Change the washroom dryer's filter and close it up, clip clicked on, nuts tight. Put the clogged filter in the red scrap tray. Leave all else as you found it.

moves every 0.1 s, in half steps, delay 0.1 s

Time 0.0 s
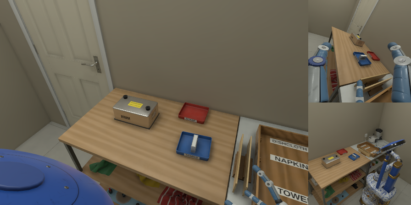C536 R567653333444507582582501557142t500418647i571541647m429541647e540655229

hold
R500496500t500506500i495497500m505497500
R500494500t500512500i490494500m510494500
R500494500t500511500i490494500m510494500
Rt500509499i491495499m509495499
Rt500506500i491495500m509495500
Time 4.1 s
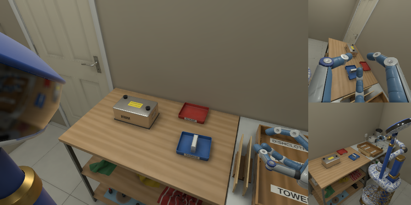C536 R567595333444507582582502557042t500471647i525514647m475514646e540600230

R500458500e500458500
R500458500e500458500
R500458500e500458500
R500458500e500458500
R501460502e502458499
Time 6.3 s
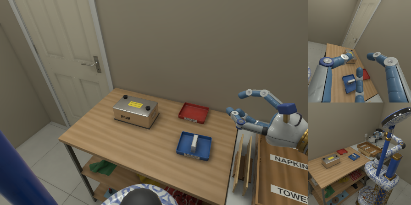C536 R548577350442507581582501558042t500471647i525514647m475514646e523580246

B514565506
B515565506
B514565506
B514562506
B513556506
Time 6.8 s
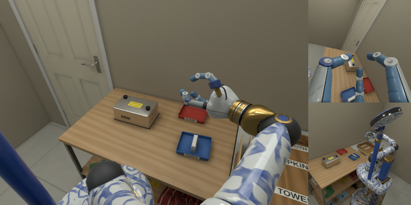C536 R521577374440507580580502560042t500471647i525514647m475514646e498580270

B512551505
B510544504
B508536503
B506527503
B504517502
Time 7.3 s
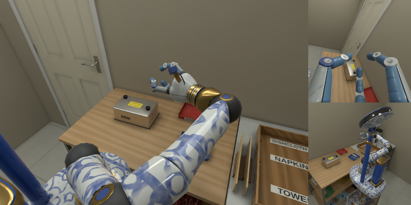C536 R500577392439507579579501561042t500471647i525514647m475514646e479580287

B501507501
hold
hold
hold
hold
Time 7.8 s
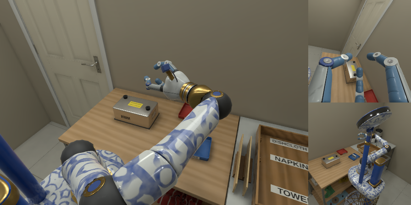C536 R496577395439507579579501561042t500471647i525514647m475514646e476580290

hold
E498501
E483509
E460522
E443531
E446530
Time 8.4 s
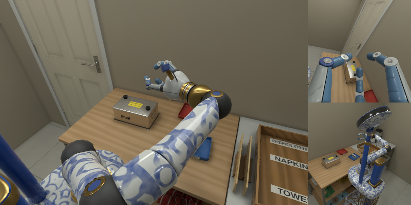C536 R496577395439507579579501561042t500471647i525514647m475514646e476580290

hold
hold
hold
hold
hold
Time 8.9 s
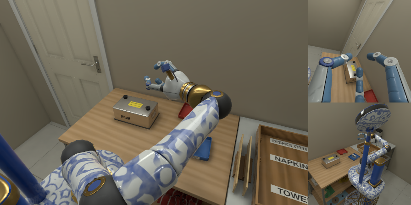C536 R496577395439507579579501561042t500471647i525514647m475514646e476580290

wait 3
R497496503494502500500
R493490510486508499500e482480501
R488484516477516499500e469470502
R485480525469524499500e453456505
R480476535462532500500e439442513
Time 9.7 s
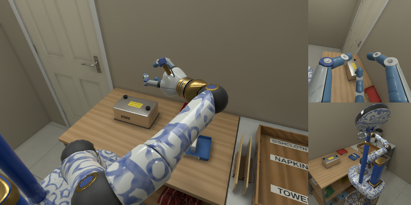C536 R495575397443515581582507556042t500471647i525514647m475514646e472576290

R477478546455540501500e428434522
R476482557453548502500e419428533
R480490570455556504500e413424547
R482502581456564505500e410424564
R485518593462568505500e413428580
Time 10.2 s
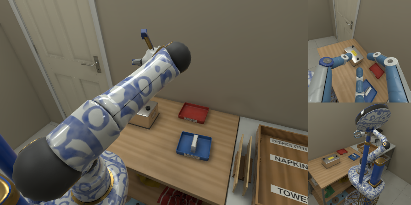C536 R491572410475548584596523515042t500471647i525514647m475514646e453558298

R490536601467570506500e421434594
R494556609474570507500e432442609
R497576612483566508500e448452618
R497594609490560509500e465464622
R496610602497552514500e482476622
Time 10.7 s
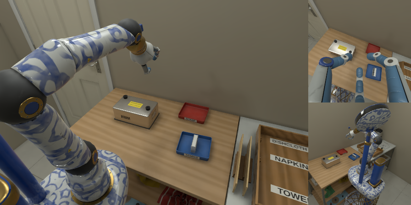C536 R490584436519571568583525451042t500471647i525515647m475514646e434541324

R492622592501546518500e498486616
R487628580503540521500e514496610
R482626569507534526500
R477616554509530527500
R473602541509524527500e533510568
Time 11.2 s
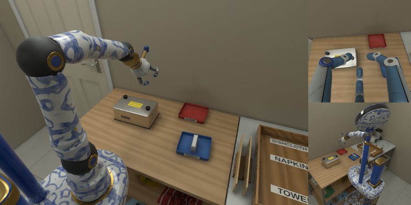C536 R488615459531577556552536423042t500471647i525515647m475514646e435538354

R472586531507520526500e533510554
R479564522508516523500e530510538
R481544515506510516500e520508525
R488526508504504510500
R494510503
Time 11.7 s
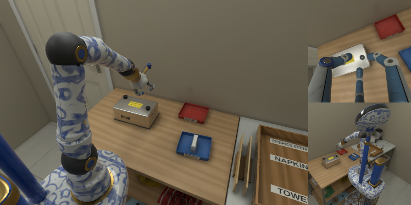C536 R482636467524579556529550418042t500471647i525515647m475514646e443541368

hold
hold
hold
R504516510486500505500
R506534519474502510500
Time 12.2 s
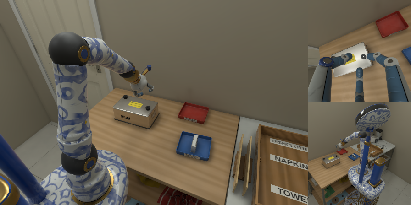C536 R481638467523580556527550418042t500471647i525515647m475514646e444541368

R509544524468502513500
R509544522467500514500
R508544517467500514500
R508544517467500514500
R506546516468500513500
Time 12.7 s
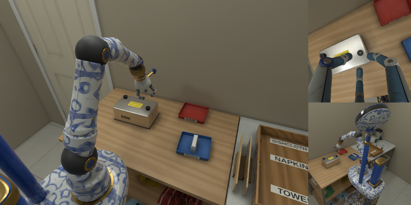C536 R483650472512595530522527406042t500471647i525515647m475514646e453548384

R505546514468500513500
R504548510468500513500
R502546509468500513500
R501530504480500508500
R501512501491500502500
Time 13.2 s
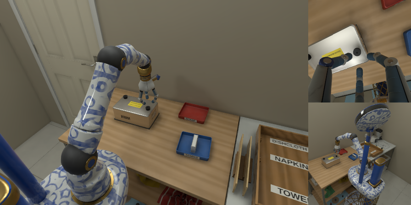C536 R483662474501600502520501402042t500471647i525515647m475514646e461563401

hold
hold
R500500500
hold
R500502500t500502500i498499500m501499500
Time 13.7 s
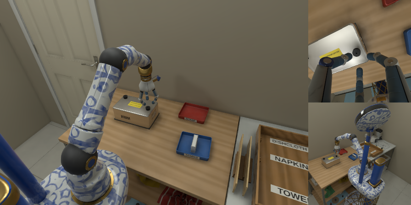C536 R483663474500600500521500402042t500471647i525515647m475514646e462565403

R497518506t500505498i493496497m506497498
R492536512t500502500i499499500m501499500
R492544512
R494544508i502501501
R498538504
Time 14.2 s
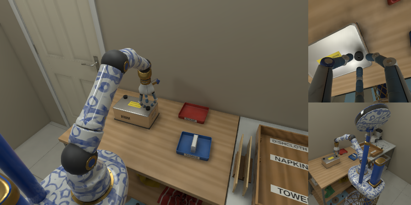C536 R482670476500600500520500402037t500473646i523513646m477513646e462568406

R499530501e511514506
R500518500e510508502
R501508499
hold
hold
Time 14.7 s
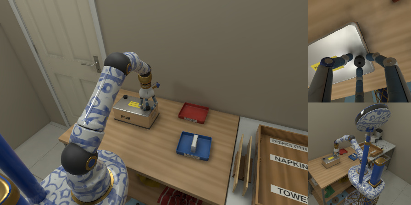C536 R482676476500600500521500402037t500473647i523513646m477513646e463571408

hold
Rt500505500i496498500m504498500
R499500499
Rt500505500i496498500
Rt500504500i496498500m504498500
R500500500t500501500i499499500m501500500
Rt500504498i495497498m505497498
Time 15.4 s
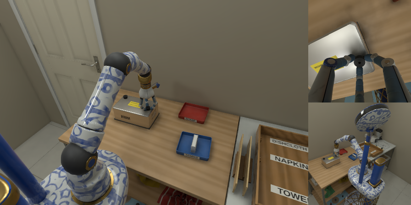C536 R482676476500600500521500402028t500479647i519511646m480511646e463571408

Rt500508497i491495496m509495496
Rt500507497
Rt500508497m509495496
Ri491495496
R500500500500478500500m509494496
R500500500500436500500
R500498500500406500500
R500498500500396500500t500508496i491493495m511495495
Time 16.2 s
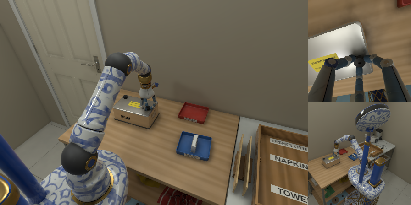C536 R482676476500600500540500408024t500481646i516511646m482509646e465572408

R500500500500394500500t500510496i490492494m513494494e530508489
R501498499500392500500m514494494
R501498499500392500500
R501498499500394500500m513494494
R501498499500394500500e530514489
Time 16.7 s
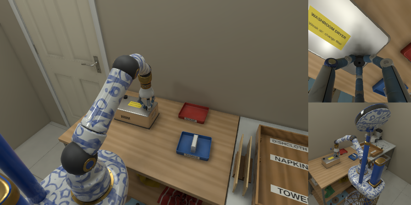C536 R482676476500600500598500481023t500480646i516510646m482509646e471573405

R501500499500394500500
R501498499501394499500
R501498499500394497500
R503498500499394499500e527518491
R503498500500392500500
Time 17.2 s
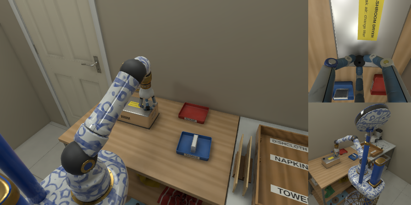C536 R482676476500600500572500570023t500480646i517510646m483509646e478576403

R503500500500394500500
R501498499500394500500
R501498499499394499500e526520493
R503498500500394500500
R503500500500394500500
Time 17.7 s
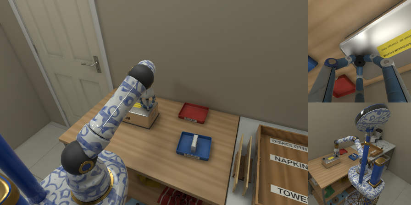C536 R482676476500600500482500598023t500481646i518510646m483510646e485581401

R503498500500394500500
R503498500500394497500i487492494
R501498499501394499500e519520494
R501498499500394500500
R501500499500394500500
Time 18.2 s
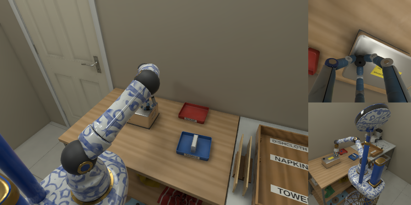C536 R482676476500600500409500542023t500481646i518510646m483511646e490586399

R500500500499394499500e514522498
R501498499499394499500
R501500499500394500500
R501500499500394500500e514522495
R501498499500408500500t500504498i495495497m507496497
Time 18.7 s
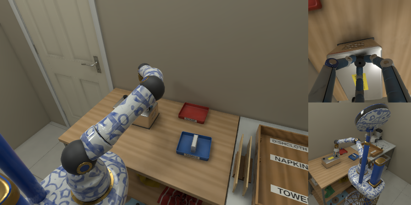C536 R482676476500600500414500449023t500482646i516511646m482510646e493592398

R501498499501436499500t500501500i501500500m501501500
R501500499501462499500t500499500i502501500m500501500
R501500499500484500500t500499500i502501500m500501500
Rt500498499i503501500m500502499
Rt500497499i503501500m500502499
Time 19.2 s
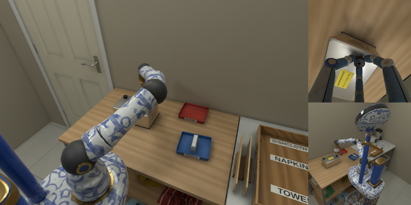C536 R482675476500600500451500413027t500480646i517512646m479511647e495595397

Rt500497500i503501500m499502499
Ri502501500m498502499
Rm499501500
R497498500t500498500
Ri501500501m501500501
Rt500498500
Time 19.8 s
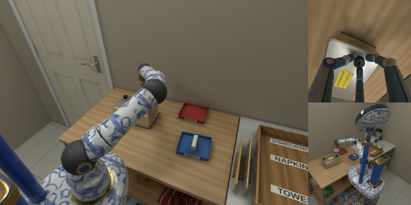C536 R482675476500600500451500413034t500476646i521513646m477513646e495594397

R499500501i501500500m500499500
Ri501500500
R500500500500508500500
R501500499500544500500
R500500500500586500500e493488501
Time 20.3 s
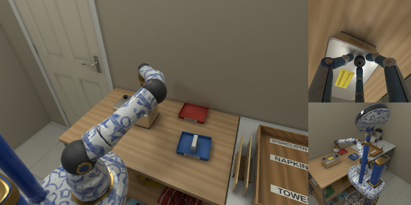C536 R482675476500600500449500414035t500475646i522513647m477513646e495594398

R500498500500608500500
R500500500500612500500
R500498500500610500500e487480504
R499498501501610501500
R500498500501612501500
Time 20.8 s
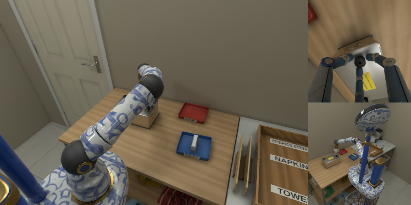C536 R482675476501600500401501487035t500474646i522513647m477513646e492590398

R499500499499612501500
R499500499499612501500e483484505
R500500500500612500500
R500500500500612500500
R499498501500612500500e481482506
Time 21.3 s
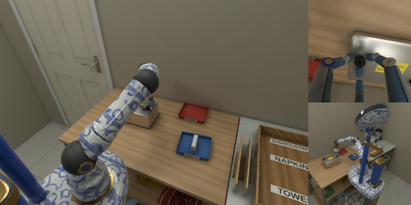C536 R482676476500600500437500577035t500474646i522513647m477513646e487584400

R500498500501610501500
R501498499501610501500
R500500500500612500500
R499500501500612500500
R500500500501612501500e479484506
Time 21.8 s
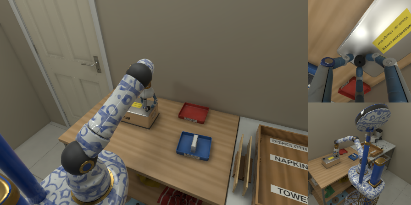C536 R482675476500600500533500595035t500474646i522513647m477513646e481579402

R500498500501612501500
R499498499500612500500
R499498501500610500500
R500500500500612500500e477488508
R501500499500612500500
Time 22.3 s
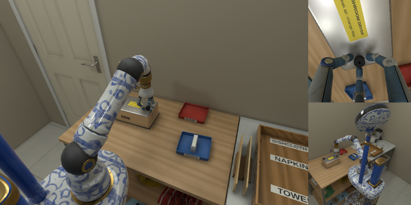C536 R482675476500600500598500522035t500474646i522513647m477513646e474575404

R501500499500610500500
R499500501501610501500
R499498501501612501500
R500498500500612500500t500502500i498498500m502500500e474492507
R499500499500612500500t500504500i496497500m504498500
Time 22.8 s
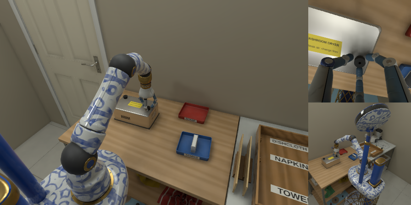C536 R482675476500600500570500428035t500474646i522513647m477513646e467572407

R501500499500604500500
R500498500500566500500t500504500i496498500m504498500
R499498501500524500500t500499500i499500500m501500500
R500500500t500502499i495497497m504498498
Rt500505497i490495495m508495496
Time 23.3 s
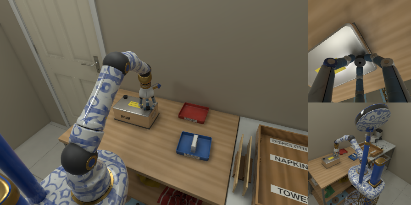C536 R482675476500600500507500400027t500479646i519511647m481511646e462571408

Rt500508497i488494494m510494495
R500500500500492500500t500505498i491495496m508496496
R500498500500456500500i491495496
R499498499499416499500e524504491
R500498500499396499500t500505498i490494495m509495496
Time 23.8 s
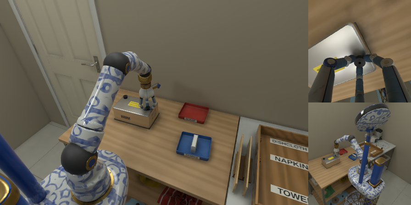C536 R482675476500600500520500402024t500481645i518510646m482510645e463571408

R500498500500390500500t500506498i489493495m510495496
R500498500500392500500t500508497i487493494m512494495
R500498500500392500500i488493494
R500498500500392500500m512495494e532512487
R500498500500392500500
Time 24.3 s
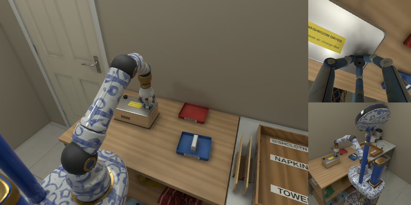C536 R482675476500600500592499461023t500481645i517510646m482510646e470573406

R501498499500392500500t500507497m513495494
R501498499500392500500
R501498499500390500500e529514490
R500498500500390500500
R500498500500392500500
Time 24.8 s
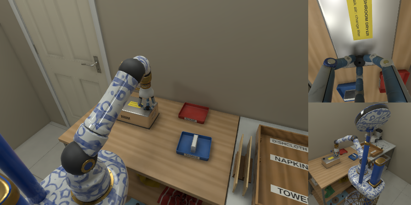C536 R482675476500600500583500556023t500480645i517509646m483510645e477576403

R500498500500392500500e527518491
R501498501500392500500
R503498500500392500500
R501498499501392499500
R501498499500392497500e523522492
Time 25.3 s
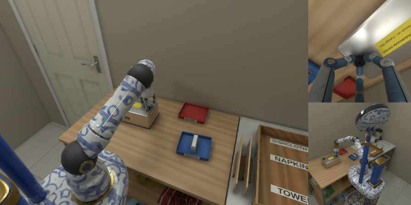C536 R482675476500600500499500600023t500480645i518509646m483510645e484581401

R501498499499390499500
R501498501500390500500
R500498500500392500500
R500498500500392500500i486494494m510494495
R500498500499392499500e520524495
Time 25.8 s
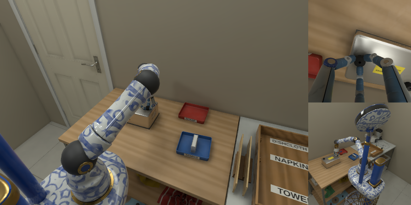C536 R482675476500600500415500553023t500481645i518509646m483510645e489586399

R501498499500390500500
R501500499500390500500
R500498500501390499500
R500498500501392499500i488492493m513495494e513520496
R500500500500396500500t500505498i491494495m510496496
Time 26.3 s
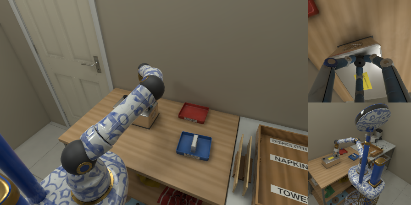C536 R482675476500600500409500459023t500481645i517510646m482510646e493591398

R501498499500418500500t500502500i497498499m503499499
R501498499500448500500t500499500i500501500m499500500
R500500500500474500500t500499500i501501500
R500500500t500498500i502501500m499501500
Rt500498500i502501500m499502500
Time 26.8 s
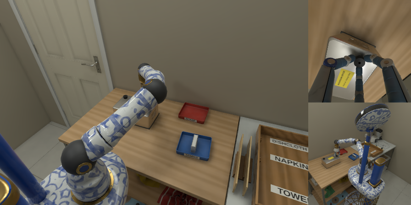C536 R482675476500600500451500413027t500479646i517511646m480510646e495595398

Ri502501500
R500500500500508500500
R500500500500546500500t500499500i502501500e499496499
R500498500500586500500t500498500i502501500m499501500
R500498500500608500500
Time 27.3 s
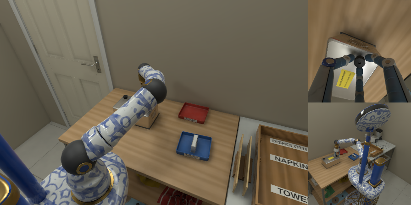C536 R482675476500600500440500420031t500477646i520512646m479512646e495594398

R500500500500612500500t500498500i502500500e487480504
R499500501500612500500t500498501
R499500499500610500500
R500498500500610500500e486480502
R500498500501612501500
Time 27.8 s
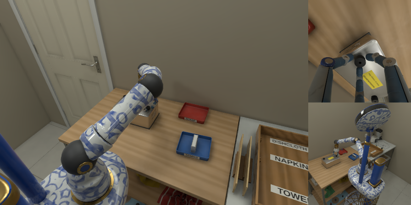C536 R482675476500600500400500507035t500474647i522513646m478513646e491588399

R500500500501612501500
R499500499500612500500e481480506
R500498500499612501500
R500498500501612501500
R500498500501612501500
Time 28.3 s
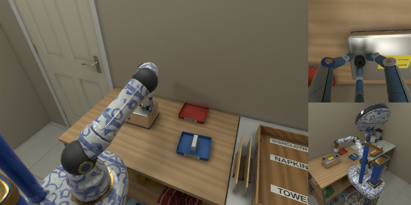C536 R482675476500600500453500589036t500474647i523513646m478513646e487583400

R500498500500610500500e480484508
R500500500499612501500
R499500501501612501500
R500500500501612501500
R499498499500612500500e477484508
